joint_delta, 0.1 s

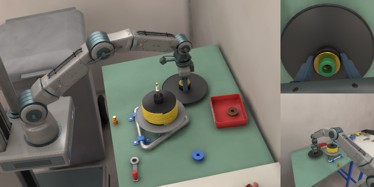R joints -14 53 1 60 -1 67 15, 700 173 45, 0 0 -100, -2 100 0, 53. Torso joints 386. Camera 591 -1305 1379, -5 73 -68, 99 -5 -12

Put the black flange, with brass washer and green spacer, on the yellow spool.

R501470500471501558498490
